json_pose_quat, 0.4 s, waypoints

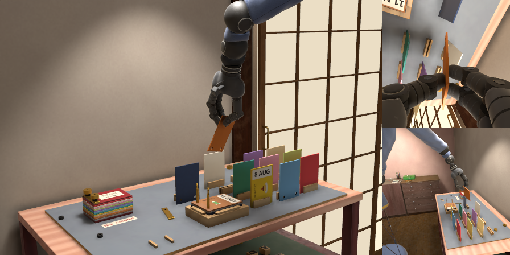R 531 -806 280, 17 -40 -90, 82 -44 36, 0, tips 0 -11 176, 15 10 178, -15 9 178. Base. Camera 377 673 552, 17 -97 -20, -99 -17 -2
{"arm": {"position": [0.531, -0.806, 0.280], "rotation": [0.224, 0.849, 0.478, -0.025], "gripper": 0.000, "thumb": [0.000, -0.011, 0.176], "index": [0.015, 0.010, 0.178], "middle": [-0.015, 0.009, 0.178]}, "base": [0.000, 0.000, 0.000]}

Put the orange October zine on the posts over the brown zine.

{"arm": {"position": [0.514, -0.759, 0.250], "rotation": [0.323, 0.750, 0.550, 0.174], "thumb": [0.000, 0.012, 0.164], "index": [0.015, -0.006, 0.170], "middle": [-0.015, -0.009, 0.169]}}
